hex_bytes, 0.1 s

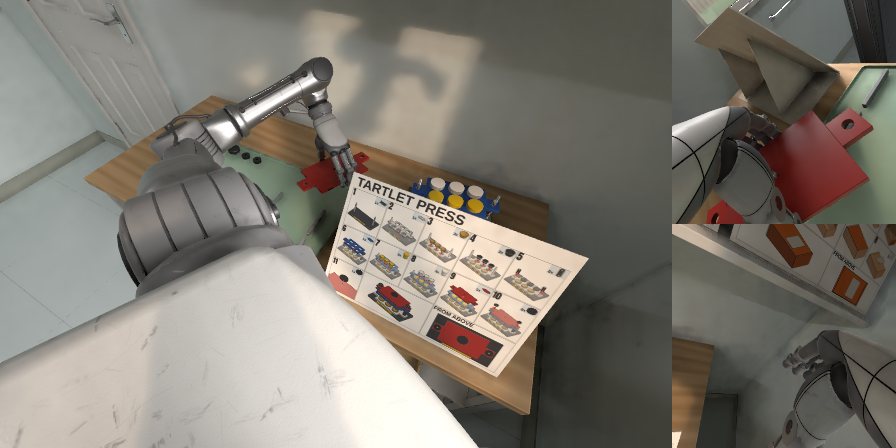R 462 110 166, 0 100 0, 84 0 54, 104, tips 9 -10 133, 25 112 135, 7 113 135, -11 113 131. L -17 544 605, 0 100 -1, -60 0 80, 103, tips 10 1 135, 25 -118 131, 7 -118 132, -11 -118 129. Base. Head 58 53. Camera 652, 0 80 60, 100 0 0

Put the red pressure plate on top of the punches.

80080080080080080000080080080080080080080080080080080080073A7AD7D880480A8E026C800800800800800800800800800800800800800800800800800
